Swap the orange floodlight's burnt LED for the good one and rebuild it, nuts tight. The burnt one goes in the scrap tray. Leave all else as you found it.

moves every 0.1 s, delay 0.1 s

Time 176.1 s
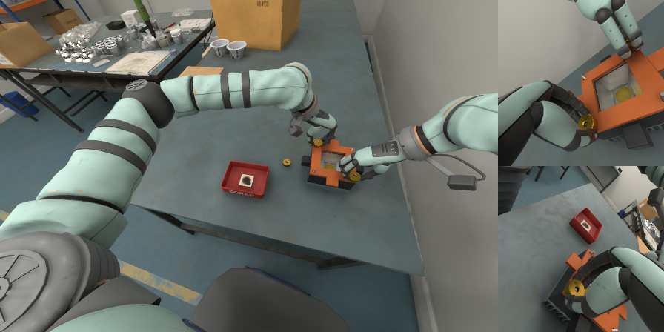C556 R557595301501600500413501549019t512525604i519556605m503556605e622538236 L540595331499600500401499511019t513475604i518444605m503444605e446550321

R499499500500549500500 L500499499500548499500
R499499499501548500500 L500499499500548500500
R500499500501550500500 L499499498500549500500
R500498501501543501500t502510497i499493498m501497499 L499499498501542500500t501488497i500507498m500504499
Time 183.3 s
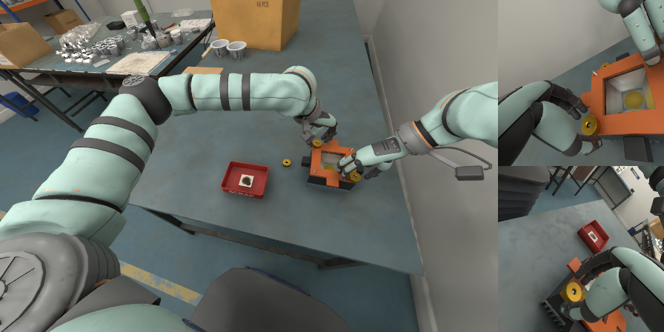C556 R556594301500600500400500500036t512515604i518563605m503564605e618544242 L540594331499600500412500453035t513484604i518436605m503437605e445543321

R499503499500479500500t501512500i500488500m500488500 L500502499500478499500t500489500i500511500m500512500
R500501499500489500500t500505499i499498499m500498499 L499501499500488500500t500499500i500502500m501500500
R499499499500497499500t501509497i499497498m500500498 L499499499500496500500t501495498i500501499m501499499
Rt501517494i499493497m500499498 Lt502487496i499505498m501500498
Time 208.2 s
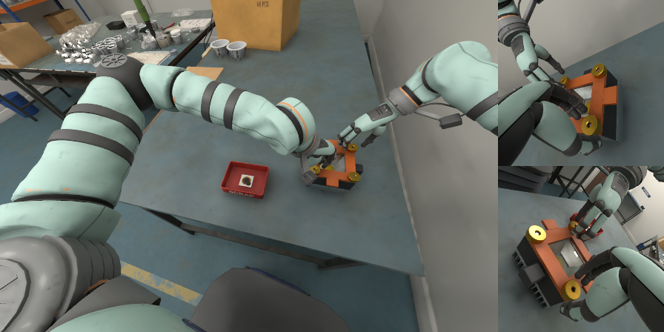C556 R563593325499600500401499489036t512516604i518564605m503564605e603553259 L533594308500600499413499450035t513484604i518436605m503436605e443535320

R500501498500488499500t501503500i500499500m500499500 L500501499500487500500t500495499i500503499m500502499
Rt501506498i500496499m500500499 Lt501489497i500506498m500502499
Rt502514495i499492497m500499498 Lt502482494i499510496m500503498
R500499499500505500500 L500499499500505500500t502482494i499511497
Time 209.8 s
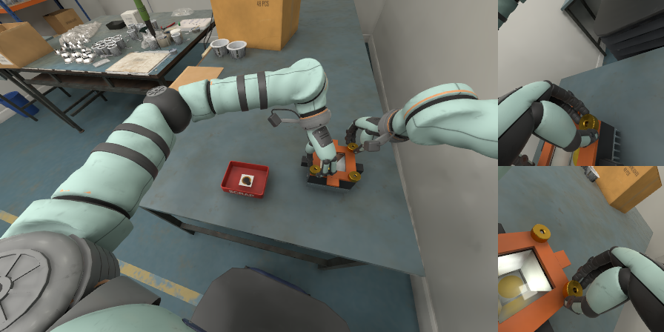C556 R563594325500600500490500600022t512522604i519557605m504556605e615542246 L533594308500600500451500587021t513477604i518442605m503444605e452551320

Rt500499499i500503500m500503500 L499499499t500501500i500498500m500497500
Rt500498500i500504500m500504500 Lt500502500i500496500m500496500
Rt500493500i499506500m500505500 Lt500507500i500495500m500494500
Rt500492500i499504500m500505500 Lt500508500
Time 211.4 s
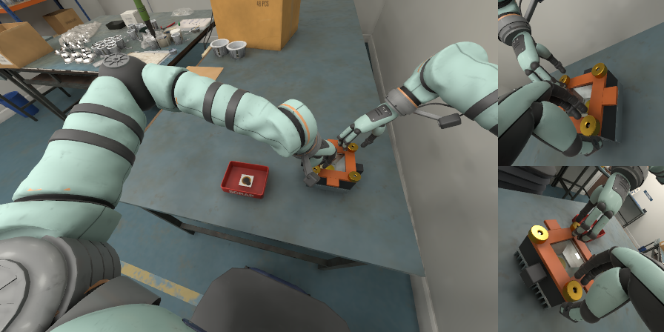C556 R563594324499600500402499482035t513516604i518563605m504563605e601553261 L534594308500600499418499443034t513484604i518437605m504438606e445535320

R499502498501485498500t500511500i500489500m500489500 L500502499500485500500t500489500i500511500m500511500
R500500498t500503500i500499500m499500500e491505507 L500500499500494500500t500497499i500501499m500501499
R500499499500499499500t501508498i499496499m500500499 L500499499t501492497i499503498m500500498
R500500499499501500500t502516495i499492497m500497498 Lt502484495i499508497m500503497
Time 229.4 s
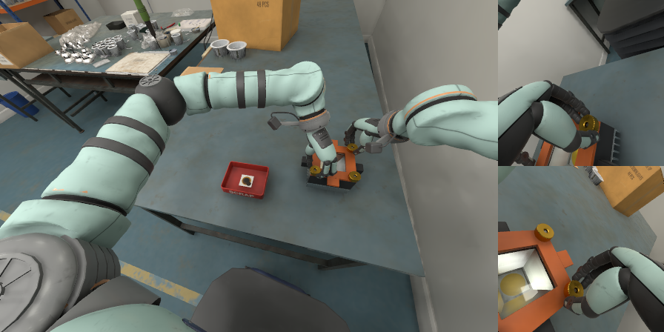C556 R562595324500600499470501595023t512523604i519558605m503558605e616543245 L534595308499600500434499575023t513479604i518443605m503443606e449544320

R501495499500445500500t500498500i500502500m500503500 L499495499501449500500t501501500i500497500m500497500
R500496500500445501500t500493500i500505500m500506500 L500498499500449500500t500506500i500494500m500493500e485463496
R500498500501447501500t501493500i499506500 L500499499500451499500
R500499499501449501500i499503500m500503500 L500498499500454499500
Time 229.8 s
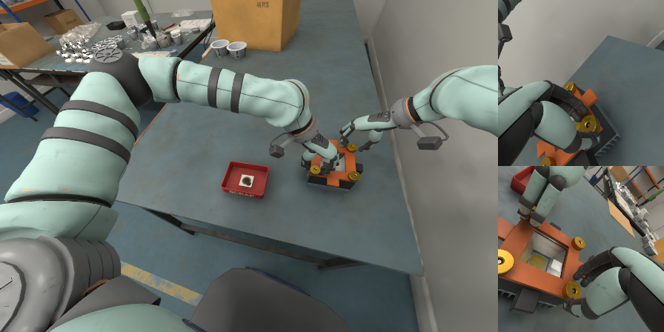C555 R563594325500600500410501543033t512518604i519563605m503564605e613551250 L534595308498600500400498508033t513483604i518437605m503437605e442529319

R499499499500454500500t501497500i499501500 L500497498499459499500
R498498499500461500500t501503500i500497500m501498500 L500498499500463499500t499496500i500503500m501503500
R499500499500469500500t500509500i500492500m501492500 L500500500501471499500t500490500i500508500m501509500
R499502499501478499500t500511500i500488500m500488500 L500502499500479499500t500491500i500510500m500510500
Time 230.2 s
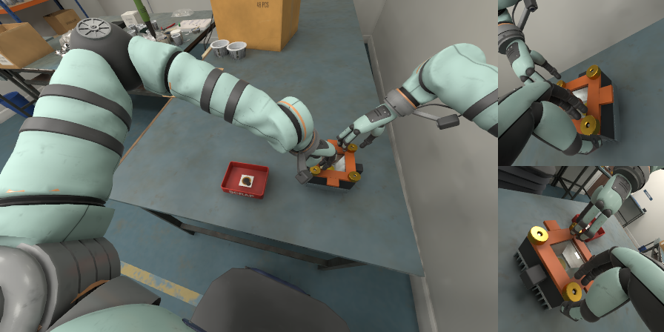C556 R563595325499600500401499483031t513518604i518561606m504562605e601553261 L534595308500600500411500455030t513481605i518439605m504439606e446524318

R499501499501488499500t500501500i500498500m500499500 L500501499500488500500t500495499i500504499m500502499
R500500498500495499500t501506498i500496498m500500499 L500500499500495500500t501489497i499507498m500503498
Rt501514496i499493497m500499498 L500500499500499500500t502481494i499510497m500504498
R499499499500503499500t501519494i499488496m500495498 L500499499500503500500t502483495
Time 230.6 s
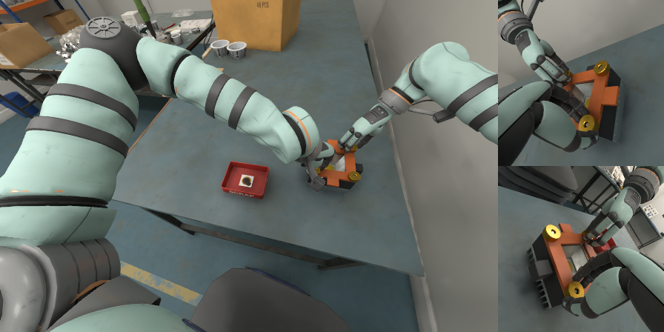C556 R563595325500600500404500472021t513523604i518556605m503558604e599553263 L534596308500600499416500445020t513477604i518444605m503443604e448524318

R499498499500521500500 L499499499500519500500t502486496i500508498
R498498499500541500500t501517495i500488497m500495499 L499499499500538501500t502484495i500509497m501504499
R499498499500548500500 L499499499500545501500t501482494i500511497m501505498
R500498499500548500500t502518495 L500499500500544499500e491519504
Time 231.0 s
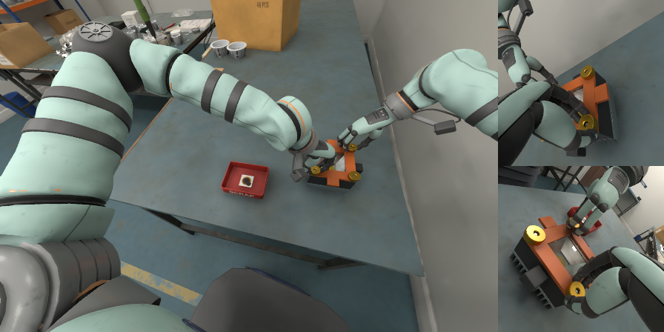C555 R563595325501600500402501522019t513525604i519555605m503557604e609554253 L533596308498600500401498489019t513476604i518444605m503443605e443525318

R500498500500548500500t502517494m501494498 L500499500500543499500e495536507
R500499500501552500500 L499499500500548500500i499511497
R500499500501555500500 L499499499499552500500
R500499499500555500500 L500499499499552499500
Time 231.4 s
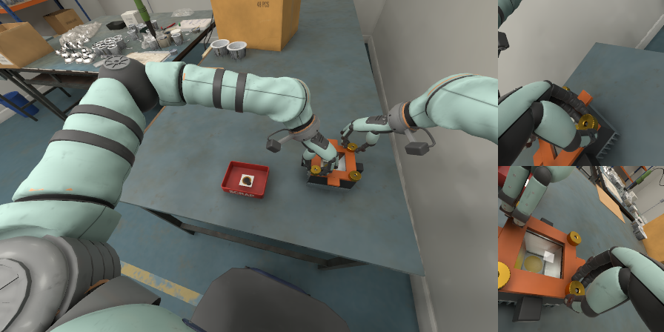C556 R563595325501600499447501585019t513525604i519556605m504558605e617546245 L533595308499600500418499558019t513475604i518444605m504443605e445540321

R501498499500549500500t501512497i498491498m500495499 L500498499500547499500t501488497i499508498m500504499
R501498500501529500500t500503499i499497499m500498499 L500498498500527500500t500496499i500502499m500501499
R501498499501504500500t500499500i500501500m500501500e498497502 L500498498500503500500t500501500i500499500m500499500
R501496498500476500500i501501500m500502500 L499496498501477500500t500501500i500498500m500498500
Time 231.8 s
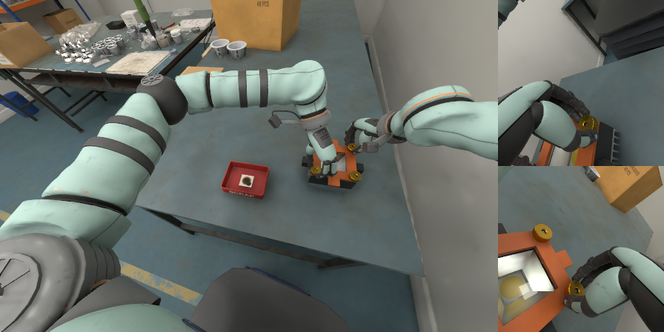C556 R562595325500600500489500599021t513524604i519556605m504558605e615542246 L534595308500600499449500586021t513477604i518444605m503443605e453545320

R501494498499455500500t500499500i501502500m500503500 L499494498501458501500t500501500i500498500m500498500e473482501
R501495499500446500500t499498500i500502500m500503500 L500495499501450501500t501501500i500497500m500497500e474472499
R500497500501444501500t499493500i500505500m500506500 L500498499501448500500t501506500i500494500m500494500e484464496
R500498500501447501500t499493500i499506499m500505500 L500499499500451499500t500507500i500495500m500495500
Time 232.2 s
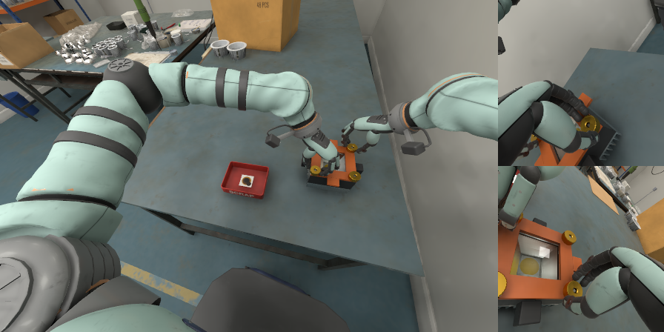C555 R563594325501600499430501571026t513522604i519560605m504561605e616544245 L534595308498600501408498539026t513478604i518440605m503440605e443537320

R499498499500450501500t500494501i499504500m500502501 L500498498499455499500t500506500
R499498499500454500500t500496500m500499500 L500498498499459499500
R499498499501459500500t500501500i499500500m499500500 L500498499500462499500t500499500i499500500
R499500499500466500500t500507500i499494500m500495500 L500499500501468499500t500492500i499506500m500505500
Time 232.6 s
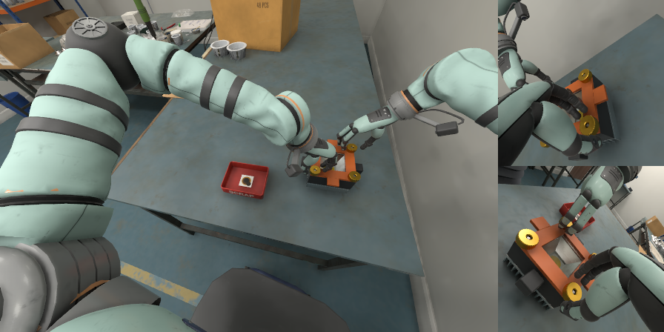C555 R563594325499600500400499498036t513516604i518564605m504564605e605552258 L534595308499600499405499467036t513485604i518436605m503436605e445523318

R499502499500475499500t500511500i499489500m500490500 L500501499501476499500t500488500i500511500m500511500
R499502499500485499500i500488500m500488500e483505513 L500501499500485499500t500490500i500511500
R499500499500493499500t500501500i500500499m500501500 L500500499500494500500t500496500i500502500m500504500
Rt500507498i500499499m500502499 Lt501497499i499503499m500499500
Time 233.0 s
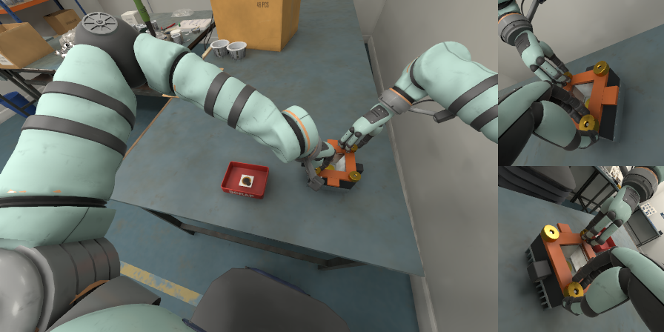C556 R563595325499600500404499472022t513522605i518556606m503556606e599553263 L534595308500600500416500446021t512477605i518443606m503444605e448523317

R499499499500501499500t501515495i499494497m500500498 Lt502489497i499507498m500501499
R499499499500515499500t501518494i499491497m500496498 L499500499500513500500t502482494i499512496m500505498
R498499498500536500500t501519494i500489497m500494499 L499500499499533501500t502481493i500513496
R498498498500547500500t501515495i500490498m500495499 L498500499499544501500t502480493i500514496m501506498
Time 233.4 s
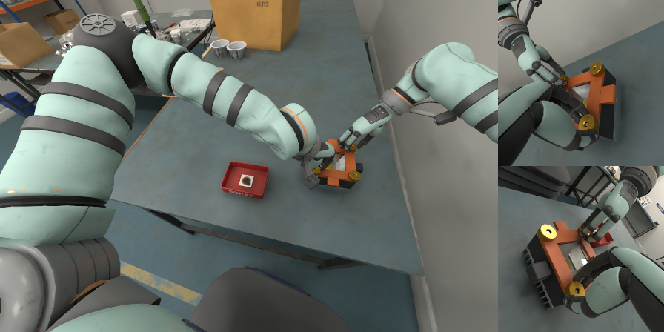C556 R563595325500600500400500498020t513524604i518556604m503557604e604554258 L534595308498600499406498467019t513475604i518444605m503444605e445523318

R499498499500548500500t501513496i500493498m500496499 L499499500500545499500t501481494
R499499500501547500500t502514496i499492498 L500499500500543499500t502482494m501507498e492531507
R500499500501550500500t502516495i499490497m501494498 L500499500500546499500
R500498500500554500500t502517494e511484486 L499499500499551499500
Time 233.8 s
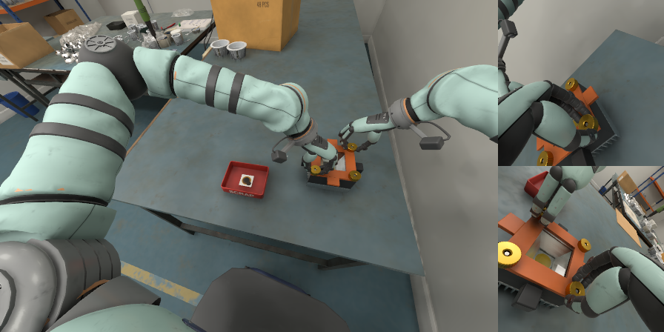C556 R563595325501600500426501567019t513525604i518556605m503558605e615550246 L534595308498600501406498534019t513475604i519444605m504444605e442534320

R500499499500556500500 L499499499499554500500
R501499499501555500500t501513496i499491498m500495499 L500499498499551500500t501485495i499511496m500505498
R501498500501536500500t500505499i499496499m500498499 L500499498499532499500t500494498i499504499m500502499
Rt500499500i499500500m499500500 L499499498500512499500t501500500i500499500m500499500
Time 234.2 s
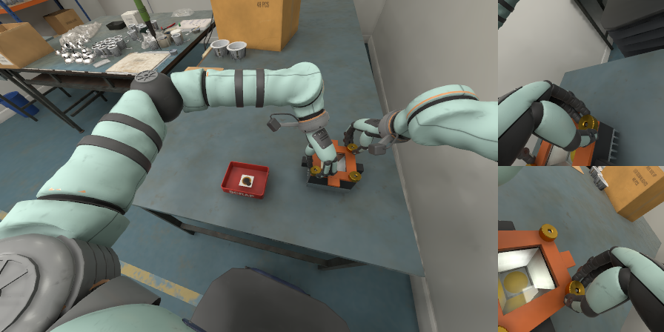C556 R562595325500600500485500599019t514525604i518556605m504558605e616545246 L534595308499600500446500584019t513476604i518444605m503444605e451543320

Rt499499500i500501500m500501500 Lt500501500i500498500m500498500
Rt500499500i500502500m500502500 Lt500501500i501498500m500498500
Rt500498500i500502500m500503500 Lt500501500i500497500m500497500
Rt500494500i500505500m500505500 L500498499t500505500i500495500m500495500
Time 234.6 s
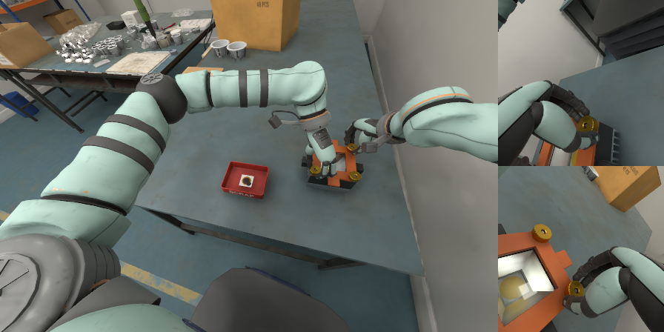C556 R563595325500600500490500600024t514522604i518559605m503560605e615544246 L533595308500600500451500587025t512479604i519442605m503441605e453544320

Rt499491500i500506500 Lt501508500i500494500m500494500
Rt499493500 Li500496500m500496500
Rt499496500i500502500 Lt500504500i499498500
Lt500501500i499499500e501514500
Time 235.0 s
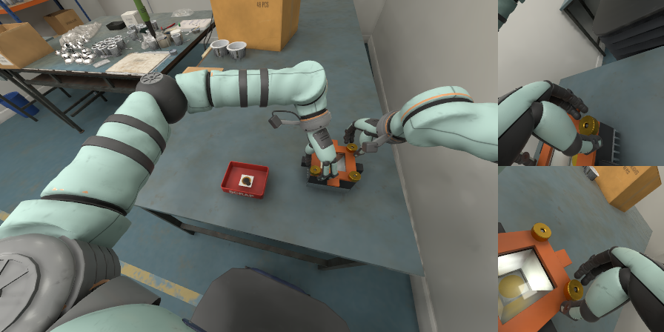C556 R563595325500600500490500600037t513515604i518564605m503564605e615544247 L533595308500600500451500587037t513486604i518436605m503436605e453544320

Le501527499
Ri499500500 Le502532498
Le504532496
Le505530495
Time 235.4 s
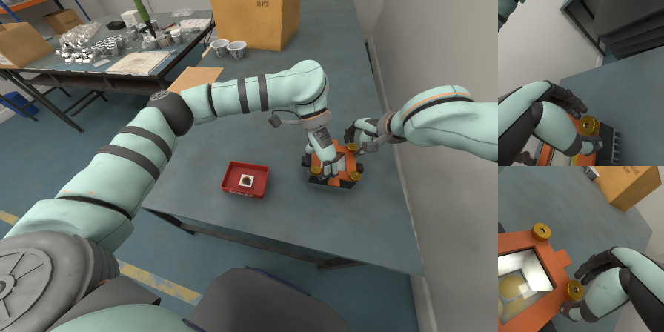C556 R563595325500600500490500600037t513514604i518564605m503564605e615544246 L533595308500600500451500587037t513486604i518436605m503436605e453556319

hold
hold
hold
hold
R499497499500477500500 L499497499500476500500
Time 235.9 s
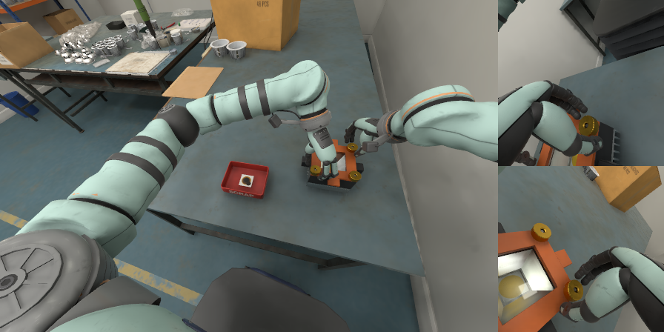C556 R563595325500600500490500600037t513514604i517564605m503564605e615544246 L533595308500600500451500587037t513486604i518436605m503436605e454560319

R500495498500453500500 L500495499500452501500e467503502
R500495499500444500500 L499495499500444500500e467498501
R501497500500442501500 L499497500500443499500e473491501
R500498500500442501500 L500499499500443499500
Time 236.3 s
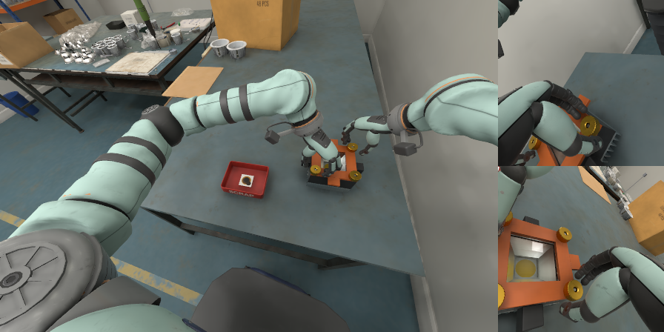C556 R563594325501600499430502571037t513514604i517564605m503564605e615549247 L533594308498600500406498535037t513486604i518436605m503436605e440558319

R499498500501442501500 L500499499500443499500
R499498499501449501500 L500497499500449499500e510490501
R499498499500458500500t500502500i500498500m500498500 L501498499500458499500t500497500i500502500m500502500
R499500499500468499500t500508500i500492500m500493500 L500500499500468499500t500492500i500508500m500507500
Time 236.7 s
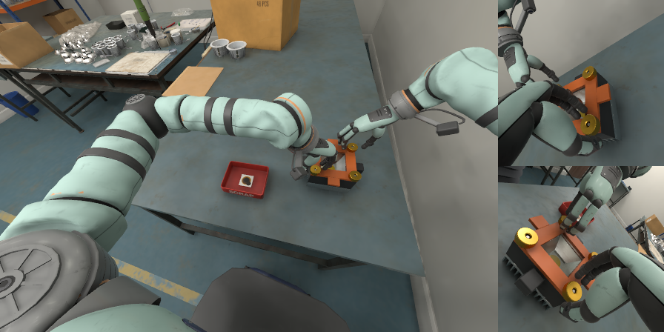C556 R563594325499600500400499498037t513514604i517564605m503564605e603553259 L534594308499600499410499457037t513486604i518436605m503436605e443553320

R499503499500477499500t500512500i500488500m500489500 L500502499500477500500t500488500i500512500m500511500
R500502499500487499500t500506500i500494500m500494500 L500502499500487500500t500496500i500504500m500503500
Rt500504499m500499500 L500500499500495500500t500497499i500501499
Rt500505499i500497499 Lt500496499i500502499
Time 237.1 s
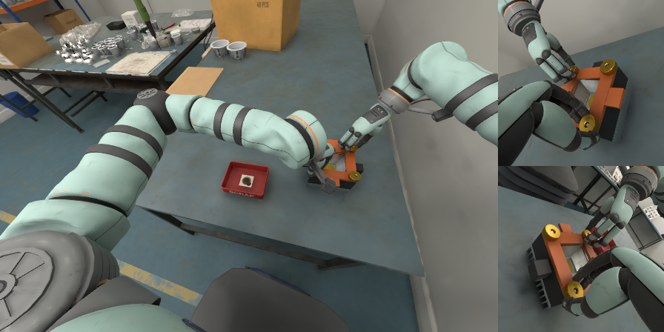C556 R563595325499600500405499469022t513522605i517557606m503556605e597553264 L534595308500600499426500433023t513479605i518443606m503443605e447551320

Rt500503499i500498499 Lt501493499i500505499m500502500
Rt500504499i500496499m500498499
R499498498500502500500 L499498499500502500500
R499498498500518500500 L499499499500518500500
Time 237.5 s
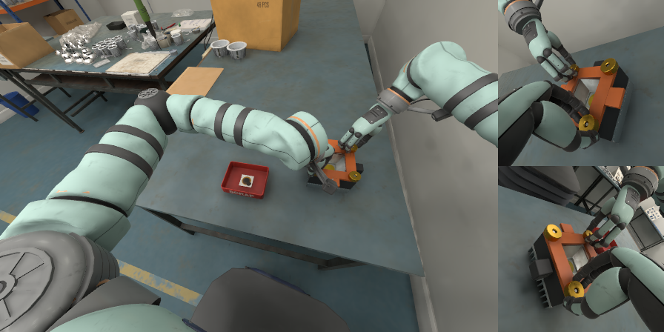C556 R563596325500600500405500470022t513522604i518556605m503557605e598553264 L534595308500600499425500433022t513477605i518443605m503443605e447551320

R499499499500537500500 L499499499500537500500i499505499
R499498499500546500500t501505499m500499500 L499498499500546500500
R500498499501548500500t502505499 L499499499500548500500t499494499i500506499m501502500
R500499499501545500500t502506499m500498500 L499498500500546499500
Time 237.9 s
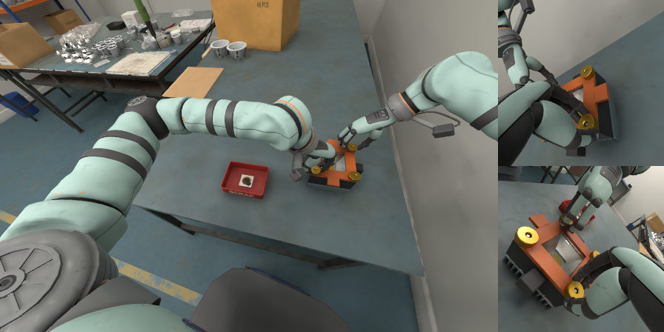C556 R563596325501600499403501524022t512522604i518556605m503557605e607554255 L534596308499600500402498482021t515476605i517443605m503443605e440555320

R499498499500541501500i499495499e516487482 L500498500500542499500t497495499m501503499
R499499499500537501500t502505499 L500499500500537499500
R500498500501531500500i500496499 L500498499499531500500
R499498499501519500500i500499499 L500498499499519500500t497494498i500501500m500503499
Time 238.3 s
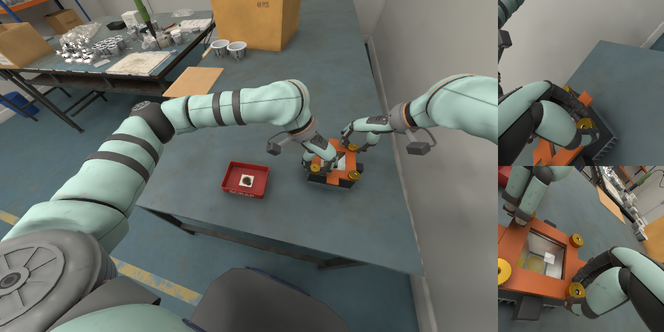C556 R563595325500600500438500578021t512523604i518555605m503557605e616547245 L534596308499600500411499546018t515476605i518448605m504443605e442558320

Rt502504500 Li500501500
Lt497496499
Lt496495499
Rt500503499i500499500 Lt497496499m500502499
R500499499t500501499i500499500m500499499 Lt499498500m500501500
Rt500499500i500501500m500501500 Lt500500499i500499500m500499500
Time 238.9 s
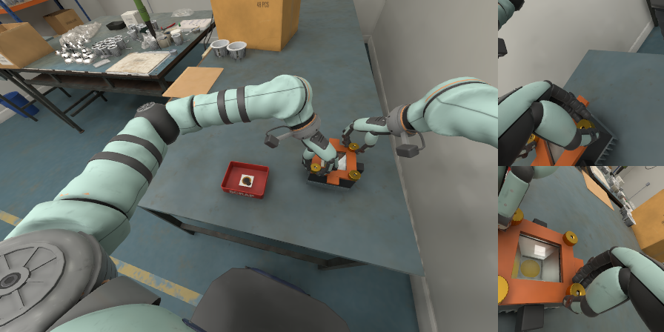C556 R563595325500600500442500581021t514523604i518555604m503558605e617547245 L534595308499600499414500550017t515476605i518449605m503443605e443558319

Rt500498500 Lt500501500i500498500
R500498499t500498500i500502500m500502500 Lt500502500i500497500m500498500
R500493499t500497500i500503500m500503500 L500494499t499503500i500497500m500497500
R499488499t500494500i500506500m500505500 L500488499t499506500i500493500m500494500
R499483499i500506500 L499482499t498508500i500491501m500494500
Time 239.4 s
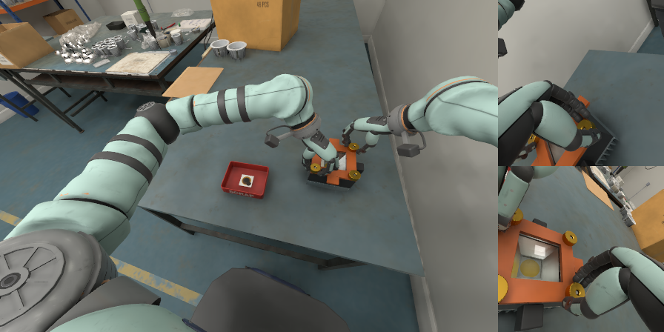C556 R563594325500600500442500581026t514520604i518557604m503560605e617545245 L534594308500600499414500550023t515479605i518446605m503441605e443557320

R499480499t499495500i500505501 L499480499t498506500i500492501m500496500
R499486499i500503501 L499486499
R500494499 Li500498500
Ri500501500
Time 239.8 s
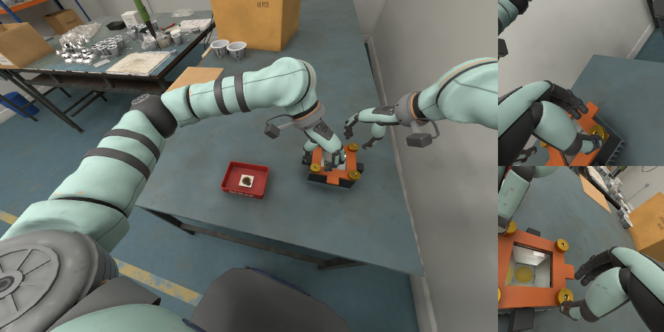C556 R563588325500600500442500581036t513515604i518563605m503564605e617543245 L534588308499600499414500550036t513485605i518437606m503436605e443554320

hold
R499500499
R500506500 L500506502501500500500
R502514502499500500500 L501514505
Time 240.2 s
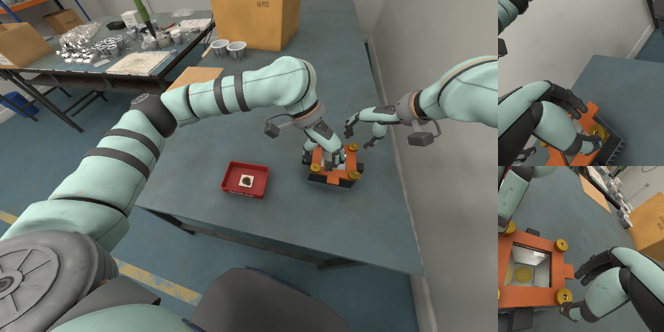C556 R563589325500600500442500581037t513515604i518564605m503564605e617544245 L534588308499600500414500550037t513486605i518436605m503436605e443554320

R503516502 L501516504
R501513500 L500513501500500499500
R499506499 L499507499
hold
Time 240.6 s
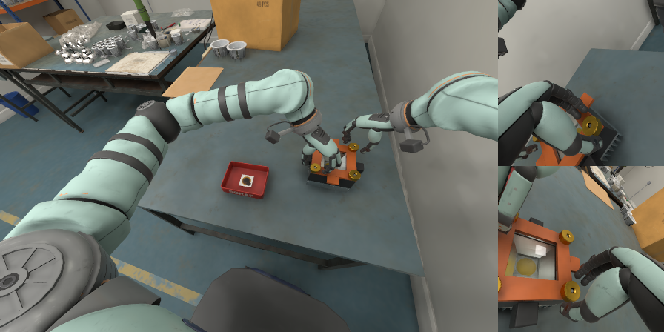C556 R564595326500600499442501581037t513515604i518564605m503564605e616547245 L534595310500600500414500550037t513486605i518436605m503436605e443558319

hold
R499499499
L500499500
hold
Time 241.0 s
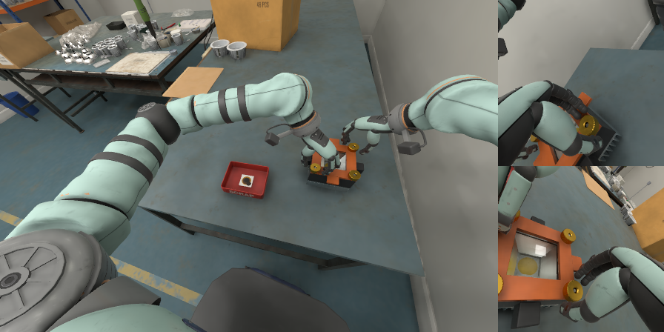C556 R564596326500600499442501581037t513515604i518564605m503564605e616547245 L534595310500600500414500550037t513486605i518436605m503436605e443558319

Rt500502500i500499500m500499500 Lt499498500i500501500m500502500
Rt501510499i500494499m500496499
R500497499501494500500t500503500i500498500m500498500 L499497499500494500500m500501500
R500495499500483500500t500499500m501500500 L500495499500484500500
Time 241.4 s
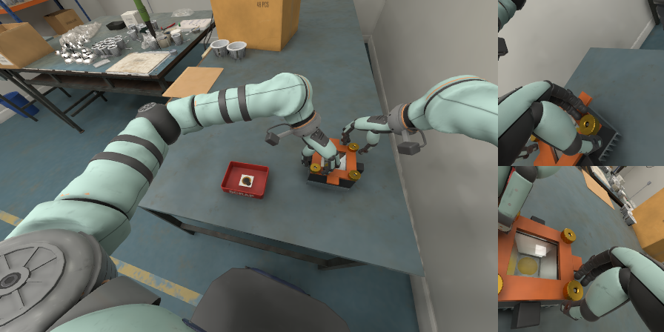C556 R564595326500600500439500579028t513520604i518560605m503561605e616548245 L534595310500600500412500547034t513484605i518437605m503437605e442558319

R500494499500478500500m500501500 L500495499500478500500
R500495499500479501500i500501500 L499496500500479500500
R499499499500483501500t500504500i500495500m500494500 L500499499500483500500t500495500i500505500m500505500
R500502499500487500500t500511500i500490500m500489500 L500502499500487500500t500489500i500511500m500511500e498504500
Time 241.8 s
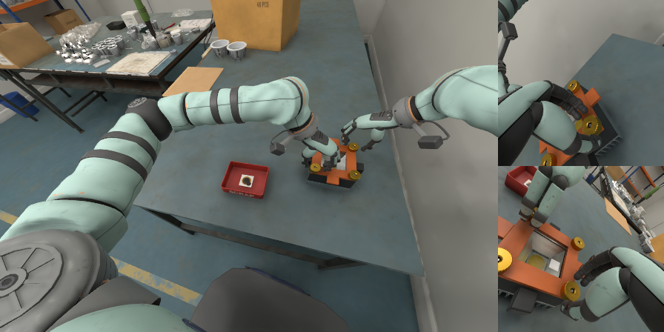C556 R564594326499600499418500557032t513517604i518561605m503561605e614551248 L534594310500600500402500518032t513483605i518438605m503438605e439555320

R500502499500492499500t500506500i500497500m500499500 L500502499500491500500t501494499i500504499m500502499
R499501499500497499500t501514497i499492498m500497499 L499501499t501486496i499509497m500504498
R500500499500499500500t502521492i499486495m500495497 Lt503477491i499513495m500504497
Rt502524491i499484495m501493497 Lt503475491i499515495m500507498
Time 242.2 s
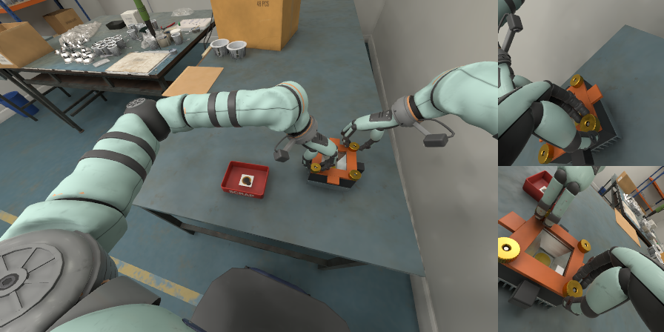C556 R564595326500600499413500550021t513524604i518557605m503556605e613552249 L534595310500600500401500510020t512477604i518444605m503444604e439556320

R499499500500506500500t502524491i499482494m501492497 L501499499500506500500i499516495m500506498
R499499500500517500500 L500498499500517500500
R499499499500524500500 L500498499500524500500t503476491
R500499499501527500500m500493498e505486494 L500499499500527499500
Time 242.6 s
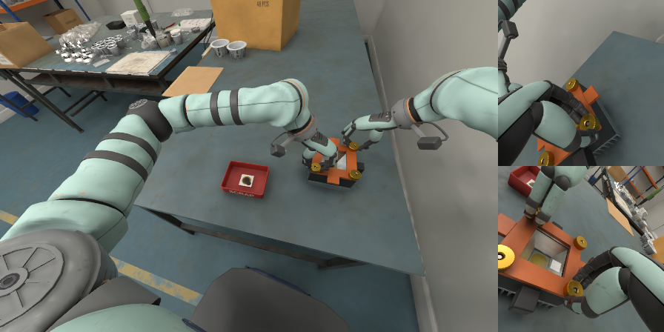C556 R564595326500600499426500568019t511524604i517555605m504556604e615550246 L534595310499600500405499531019t514476604i517443605m503446604e441557320

R500499500501522500500 L500499499500522499500
R500498500500511500500i500484495 L500499499500512500500t499477491i500518494
R501499500500504500500t507525490
hold
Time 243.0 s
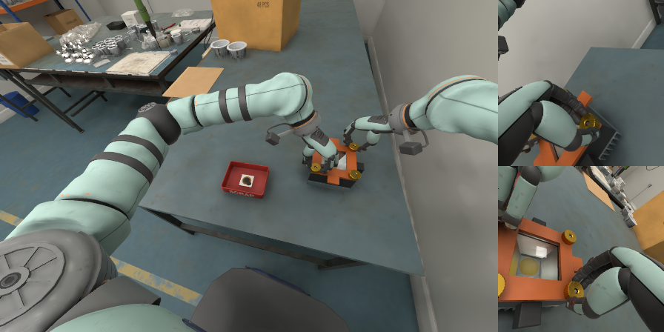C556 R564595326499600499441500581019t509524604i518555605m504556605e616546245 L534595310500600500414500550018t516476604i517443605m503446604e443559320

hold
R500499500500505500500 Lt496477491
R500499500500509500500
R500499500500510500500t508524490i498484494
